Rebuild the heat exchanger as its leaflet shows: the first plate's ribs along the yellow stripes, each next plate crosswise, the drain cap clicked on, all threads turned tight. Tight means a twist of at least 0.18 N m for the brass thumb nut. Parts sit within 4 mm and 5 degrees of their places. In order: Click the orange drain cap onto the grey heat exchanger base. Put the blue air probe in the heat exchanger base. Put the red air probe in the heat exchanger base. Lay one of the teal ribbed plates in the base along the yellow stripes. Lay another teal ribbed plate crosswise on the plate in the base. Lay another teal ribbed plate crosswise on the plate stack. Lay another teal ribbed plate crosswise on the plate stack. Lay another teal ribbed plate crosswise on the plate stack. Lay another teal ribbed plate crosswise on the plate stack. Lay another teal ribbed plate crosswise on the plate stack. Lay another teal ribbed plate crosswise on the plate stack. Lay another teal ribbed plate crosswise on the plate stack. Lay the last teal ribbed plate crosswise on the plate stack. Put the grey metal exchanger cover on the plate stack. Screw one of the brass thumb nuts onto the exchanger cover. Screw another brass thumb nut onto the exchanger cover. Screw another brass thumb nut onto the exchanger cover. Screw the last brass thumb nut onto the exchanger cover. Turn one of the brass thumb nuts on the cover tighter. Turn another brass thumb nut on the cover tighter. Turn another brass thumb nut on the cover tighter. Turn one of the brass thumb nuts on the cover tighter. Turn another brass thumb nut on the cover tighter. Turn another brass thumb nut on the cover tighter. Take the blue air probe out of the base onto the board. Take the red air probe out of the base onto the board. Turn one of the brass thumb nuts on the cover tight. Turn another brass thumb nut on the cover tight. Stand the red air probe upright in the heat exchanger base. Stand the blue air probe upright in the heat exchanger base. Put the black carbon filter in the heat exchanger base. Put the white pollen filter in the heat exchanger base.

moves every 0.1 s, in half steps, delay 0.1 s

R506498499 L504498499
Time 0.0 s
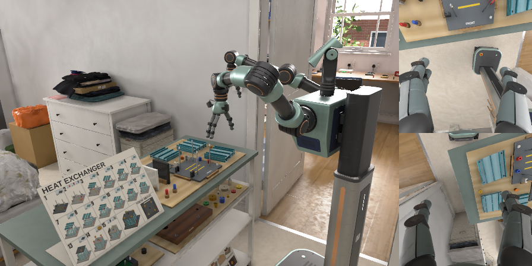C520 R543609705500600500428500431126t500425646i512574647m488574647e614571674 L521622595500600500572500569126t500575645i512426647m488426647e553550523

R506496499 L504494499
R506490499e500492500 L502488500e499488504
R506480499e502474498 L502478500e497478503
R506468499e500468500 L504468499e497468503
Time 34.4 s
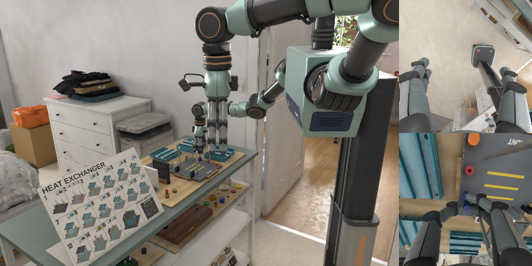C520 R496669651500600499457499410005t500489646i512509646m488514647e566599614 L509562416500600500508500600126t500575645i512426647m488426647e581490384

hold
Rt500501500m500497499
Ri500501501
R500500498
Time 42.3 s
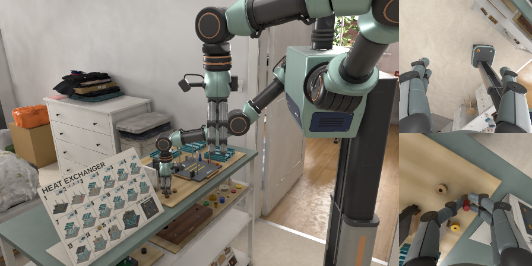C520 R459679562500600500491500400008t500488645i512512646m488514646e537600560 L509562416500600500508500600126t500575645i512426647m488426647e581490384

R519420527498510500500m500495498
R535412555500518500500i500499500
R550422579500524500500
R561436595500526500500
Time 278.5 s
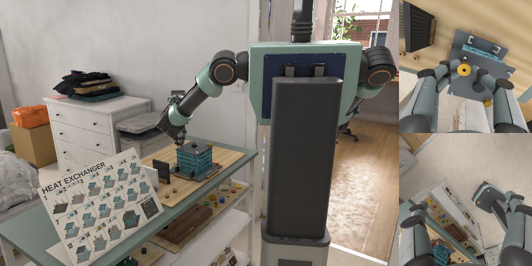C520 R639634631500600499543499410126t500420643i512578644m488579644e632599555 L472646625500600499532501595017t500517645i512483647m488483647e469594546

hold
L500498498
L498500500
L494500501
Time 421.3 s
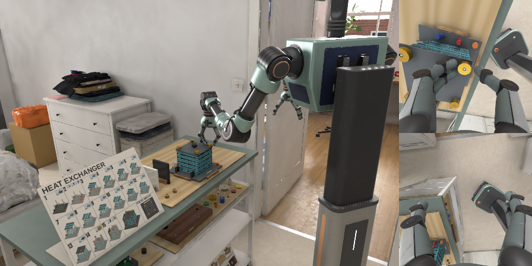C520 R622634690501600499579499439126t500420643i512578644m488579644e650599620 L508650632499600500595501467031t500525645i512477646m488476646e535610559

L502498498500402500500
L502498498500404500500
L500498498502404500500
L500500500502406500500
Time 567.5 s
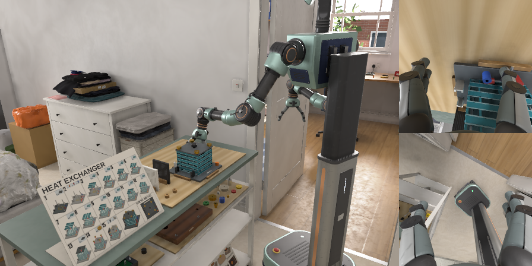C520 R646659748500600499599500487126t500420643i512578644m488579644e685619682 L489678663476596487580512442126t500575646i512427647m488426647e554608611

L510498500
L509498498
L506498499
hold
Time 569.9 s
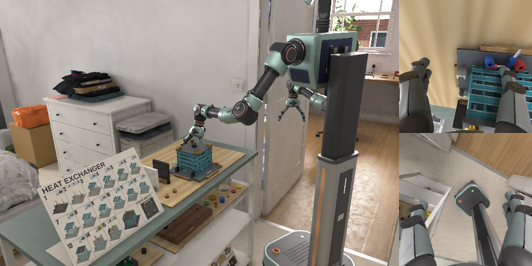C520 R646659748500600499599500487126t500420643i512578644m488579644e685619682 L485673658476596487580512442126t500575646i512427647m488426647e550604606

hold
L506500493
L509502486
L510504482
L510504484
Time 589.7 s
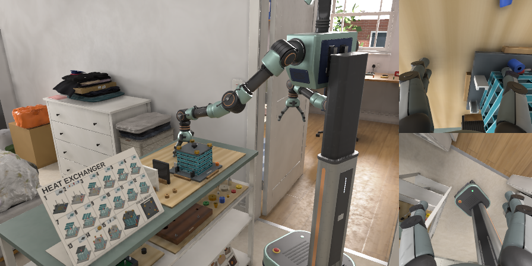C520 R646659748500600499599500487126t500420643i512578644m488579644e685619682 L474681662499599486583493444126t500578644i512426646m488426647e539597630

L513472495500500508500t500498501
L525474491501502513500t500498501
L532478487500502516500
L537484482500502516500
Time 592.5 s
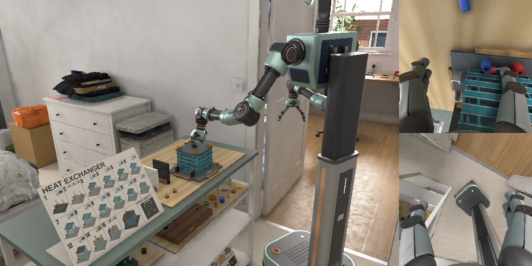C520 R646659748500600499599500487126t500420643i512578644m488579644e685619682 L487677656477596487580512441126t500575645i512426647m488426647e552605605

L502490500
L500488498
L501490494
L500494492
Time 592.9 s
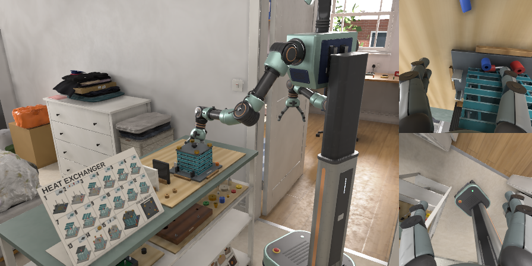C520 R646659748500600499599500487126t500420643i512578644m488579644e685619682 L487675656477596487580512441126t500575645i512426647m488426647e552605604

L498496491
L500496492
L501498494
hold
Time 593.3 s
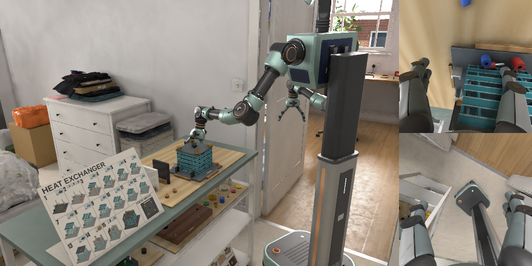C520 R646659748500600499599500487126t500420643i512578644m488579644e685619682 L486675655477596487580512441126t500575645i512426647m488426647e551604603

hold
hold
L500500500500500502500
L500504498
L500506498
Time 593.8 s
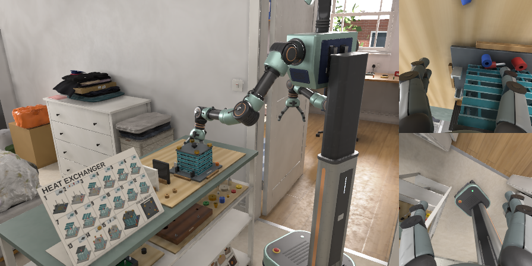C520 R646659748500600499599500487126t500420643i512578644m488579644e685619682 L486676655476596487580512441126t500575645i512426647m488426647e551604603

L502506498
L502504500
L504502501
L505500503
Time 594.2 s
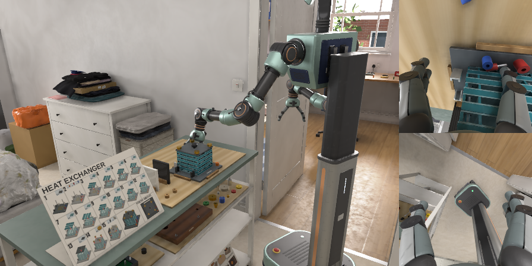C520 R646659748500600499599500487126t500420643i512578644m488579644e685619682 L486677655476596487580512441126t500575645i512426646m488426647e551605604

L507498504
L507498504
L507498504
L505498503
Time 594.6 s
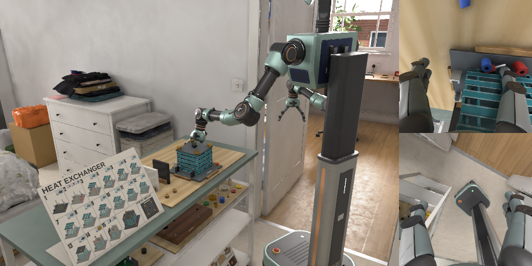C520 R646659748500600499599500487126t500420643i512578644m488579644e685619682 L487677656476596487580512441126t500575645i512426646m488426647e552605604

L503498503
L502500500
L501500496
L501500496
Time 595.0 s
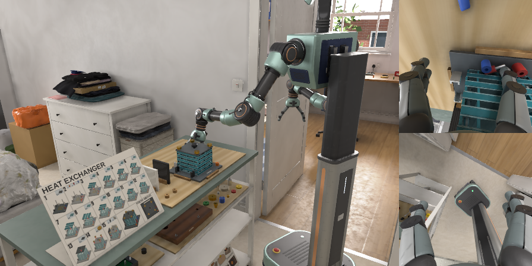C520 R646659748500600499599500487126t500420643i512578644m488579644e685619682 L487678656476596487580512441126t500575645i512426646m488426647e552605605

L502500498
L505500503
L507498506
L507498508
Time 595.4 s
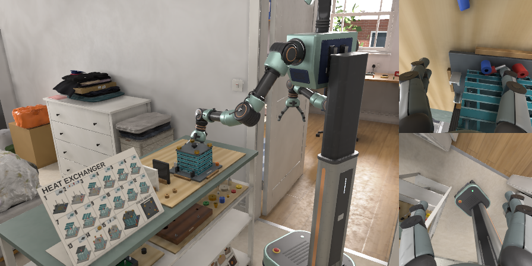C520 R646659748500600499599500487126t500420643i512578644m488579644e685619682 L487678656476596487580512441126t500575645i512426646m488426647e553606605

L505498507
hold
L504496501
hold
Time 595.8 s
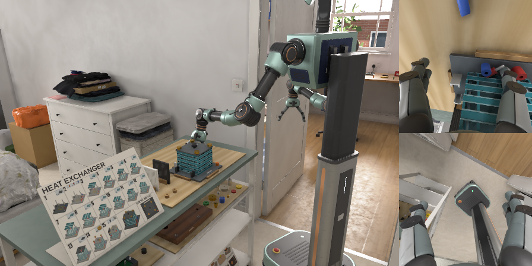C520 R646659748500600499599500487126t500420643i512578644m488579644e685619682 L487678657476596487580512441126t500575645i512426646m488426647e553606606

hold
L502498502
L503498505
L504498509
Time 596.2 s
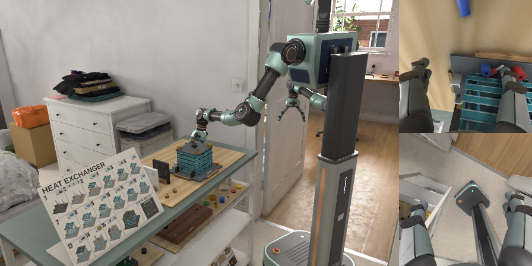C520 R646659748500600499599500487126t500420643i512578644m488579644e685619682 L487678658476596487580512441126t500575645i512426646m488426647e553606606

L504498509
L504496509
L502496509500502500500
L502498509
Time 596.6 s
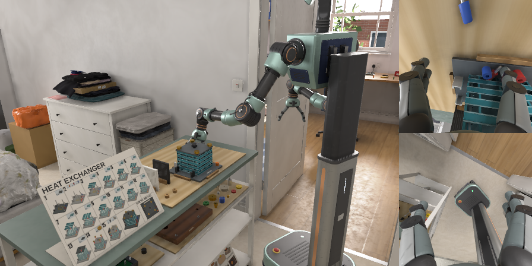C520 R646659748500600499599500487126t500420643i512578644m488579644e685619682 L488678660476596487580512441126t500575645i512426646m488426647e554607608

L502498509
L500496510
L500498508
L501498506
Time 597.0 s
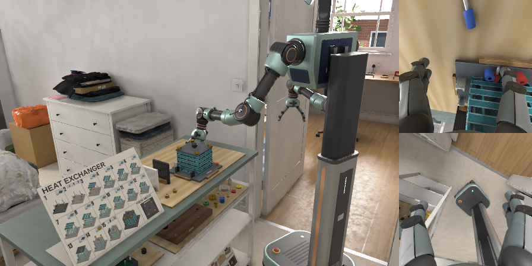C520 R646659748500600499599500487126t500420643i512578644m488579644e685619682 L487678662476596487580512441126t500575645i512426646m488426647e554607611

L500496508
L501496506
L501498504
L500498502
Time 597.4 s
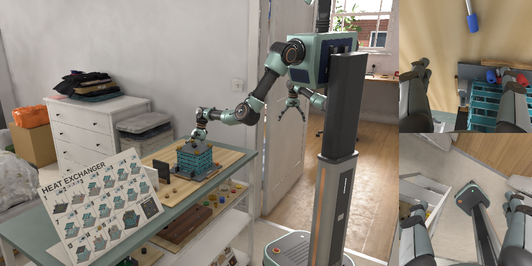C520 R646659748500600499599500487126t500420643i512578644m488579644e685619682 L487678664476596487580512441126t500575645i512426647m488426647e554608612

hold
hold
hold
L504494499
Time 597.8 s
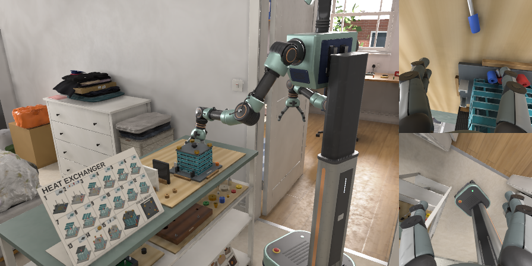C520 R646659748500600499599500487126t500420643i512578644m488579644e685619682 L487678664476596487580512441126t500575645i512426647m488426647e553608613

L506490499
L504486501500498500500
L499482504
L490484508
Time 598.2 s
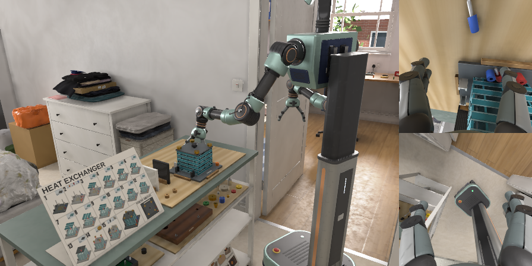C520 R646659748500600499599500487126t500420643i512578644m488579644e685619682 L487676664476596487580512441126t500575645i512426647m488426647e553608613

L483488511
L481496512
L481504512
L488510510
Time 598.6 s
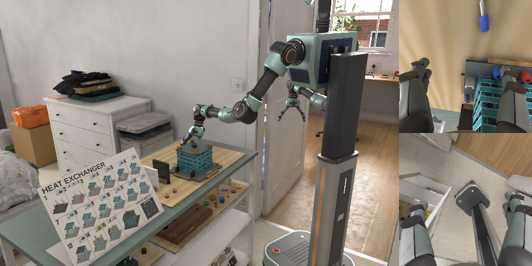C520 R646659748500600499599500487126t500420643i512578644m488579644e685619682 L483675667476596487580512441126t500575645i512426647m488426647e551607616

L495512505
L500510498
L503506497
L505502495
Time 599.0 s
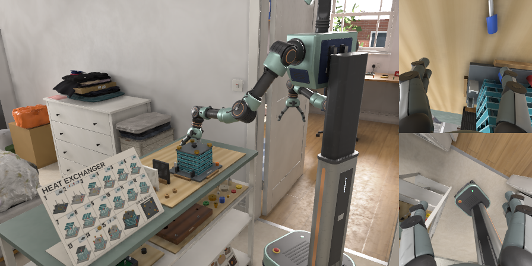C520 R646659748500600499599500487126t500420643i512578644m488579644e685619682 L482678667476596487580512441126t500575645i512426646m488426647e551606619

L508498493
L508496493
L508498493
L508498493
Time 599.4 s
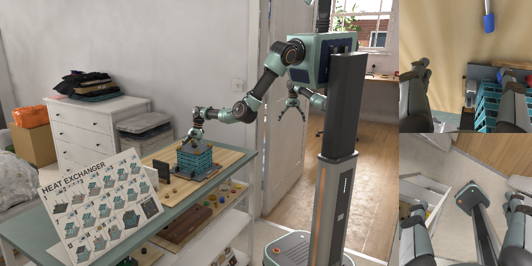C520 R646659748500600499599500487126t500420643i512578644m488579644e685619682 L483678666476596487580512441126t500575645i512426646m488426647e551607618

L510498494
L510496494
L512496492
L512498492
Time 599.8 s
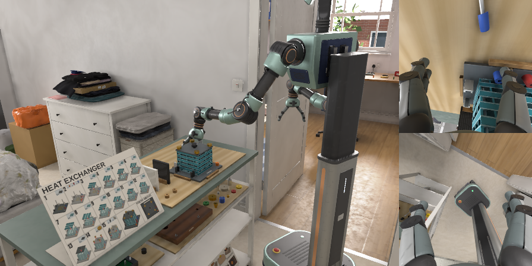C520 R646659748500600499599500487126t500420643i512578644m488579644e685619682 L484678665476596487580512441126t500575645i512426646m488426647e552607616

L511498494
L511498496
L509498496
L507498497
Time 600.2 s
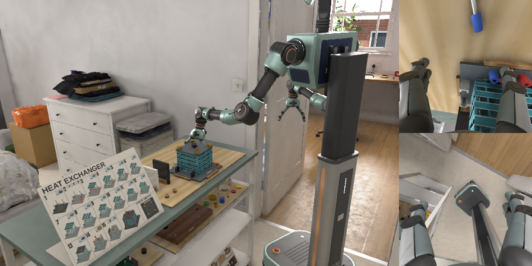C520 R646659748500600499599500487126t500420643i512578644m488579644e685619682 L486678664476596487580512441126t500575645i512426647m488426647e553607614

hold
hold
hold
hold
hold
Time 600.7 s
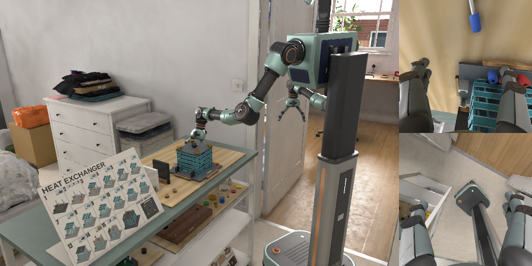C520 R646659748500600499599500487126t500420643i512578644m488579644e685619682 L486678664476596487580512441126t500575645i512426646m488426647e553608613

hold
hold
L502496498
hold
hold
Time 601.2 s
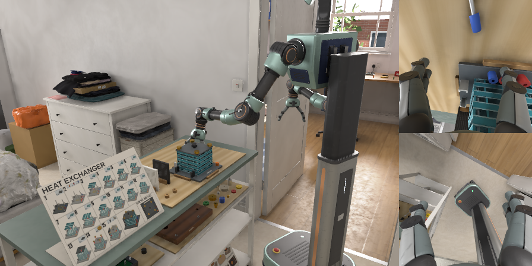C520 R646659748500600499599500487126t500420643i512578644m488579644e685619682 L486678664476596487580512441126t500575645i512426647m488426647e553608613

L500494500
L500488502
L498480500
L495478495
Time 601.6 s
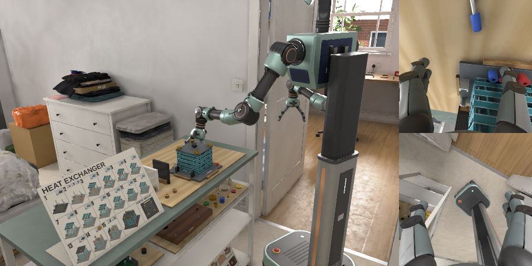C520 R646659748500600499599500487126t500420643i512578644m488579644e685619682 L486677664476596487580512441126t500575645i512426647m488426647e553607613

L492480488
L491484484
L490492481
L490498481
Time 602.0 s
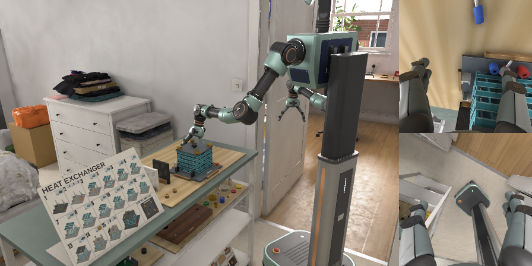C520 R646659748500600499599500487126t500420643i512578644m488579644e685619682 L484674662476596487580512441126t500575645i512426647m488426647e551606611

L489504483
L490508488
L495510495
L500510498
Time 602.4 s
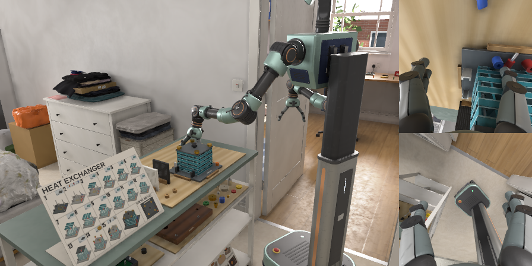C520 R646659748500600499599500487126t500420643i512578644m488579644e685619682 L481675659476596487580512441126t500575645i512426646m488426647e549604609

L504506499
L505502497502500500500
L507500495
L507498495
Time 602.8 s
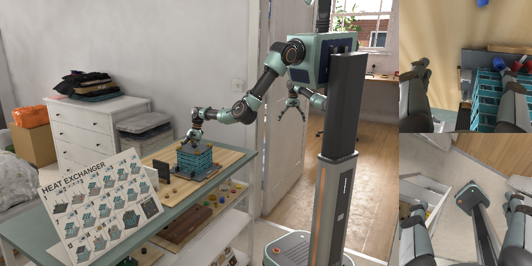C520 R646659748500600499599500487126t500420643i512578644m488579644e685619682 L481677658476596487580512441126t500576645i512426647m488426647e550605609

L509498496
L509496496
L510496494
L510498494
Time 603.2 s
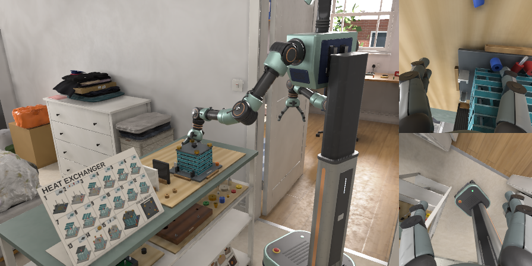C520 R646659748500600499599500487126t500420643i512578644m488579644e685619682 L483677658476596488580512441126t500575645i512426647m488426647e550605608

hold
L504496499
hold
hold
